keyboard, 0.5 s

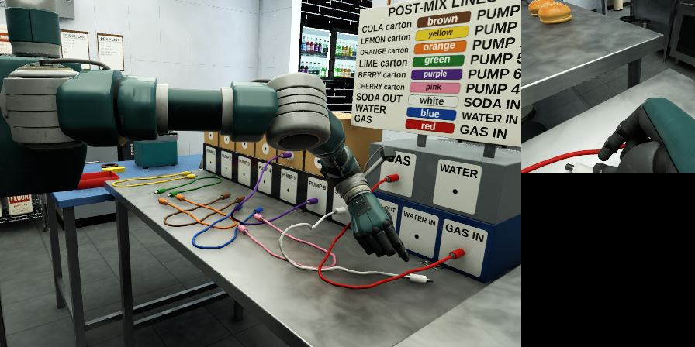R 292 316 689, 61 77 -18, -26 -1 -96, 0, tips 15 38 125, 16 56 125, 6 43 74, -10 40 66, -21 39 60. Base. Camera 1195, 1 23 97, 100 -3 0

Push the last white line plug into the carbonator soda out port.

> d18 f22 s6 e1 z9 thumb 0 -9 0 index -1 9 -1
